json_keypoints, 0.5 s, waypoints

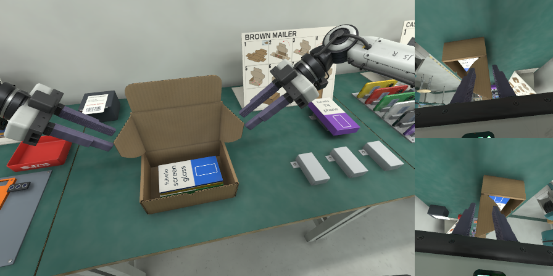R 519 -173 171, -4 71 -71, -100 -6 0, 41. L 493 195 171, 5 -71 -71, 100 7 0, 41. Base. Camera 149 -11 519, 66 -9 -74, -13 -99 0
{"right": {"points": [523.8, -257.4, 256.0, 549.1, -170.8, 171.2, 487.9, -174.7, 171.1]}, "left": {"points": [487.5, 280.2, 255.9, 523.8, 197.6, 171.0, 462.7, 193.3, 171.2]}, "base": [0.0, 0.0, 0.000]}

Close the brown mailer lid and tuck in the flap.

{"right": {"points": [512.6, -190.5, 249.7, 541.2, -104.1, 164.6, 474.0, -108.2, 164.5]}, "left": {"points": [484.9, 212.1, 249.8, 523.1, 130.3, 164.4, 458.9, 125.7, 164.4]}}
